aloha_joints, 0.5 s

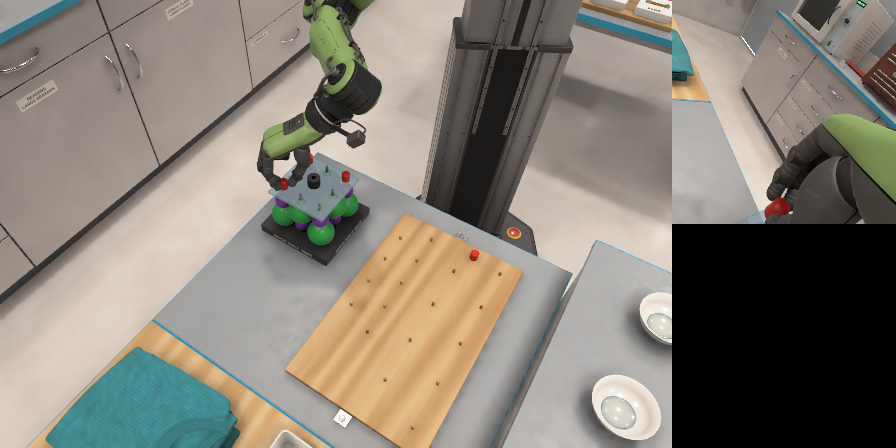R joints -7 44 113 -100 88, 388 -470 144, 3 -12 -99, 18 -98 12, 10, tips 15 32 124, 24 57 125, 7 58 126, -10 40 63. Torso joints 809. Base. Camera 1029 -322 843, -62 -5 -79, -8 100 0
[-0.120, 0.773, 1.977, -1.753, 1.528, 0.11, 0.015, 0.032, 0.124, 0.024, 0.057, 0.125, 0.007, 0.058, 0.126, -0.010, 0.040, 0.063, 0.809, 0.000, 0.000, 0.000]

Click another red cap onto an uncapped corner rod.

[-0.155, 0.797, 1.989, -1.766, 1.565, 0.00, 0.016, 0.035, 0.124, 0.024, 0.056, 0.125, 0.007, 0.056, 0.125, -0.010, 0.040, 0.062, 0.809, 0.000, 0.000, 0.000]
